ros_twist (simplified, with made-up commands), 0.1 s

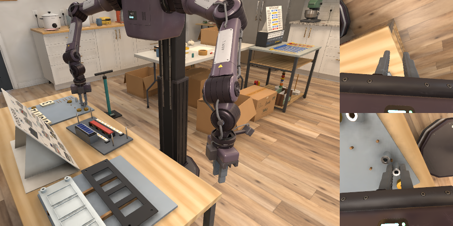R 289 -374 36, 0 0 -100, -85 53 0, 14. L 399 623 117, 0 0 -100, 54 84 0, 26. Base. Camera 913 873 618, -67 -59 -46, -66 76 -1

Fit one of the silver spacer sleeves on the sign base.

right_twist: {linear: {x: 0.029, y: 0.039, z: 0.147}, angular: {x: 0.00, y: 0.01, z: 0.27}}
right_gripper: {position: 0.000}
left_twist: {linear: {x: 0.000, y: 0.000, z: 0.000}, angular: {x: 0.00, y: 0.00, z: 0.00}}
left_gripper: {position: 0.026}
cmd_vel: {linear: {x: 0.000, y: 0.000}, angular: {z: 0.00}}
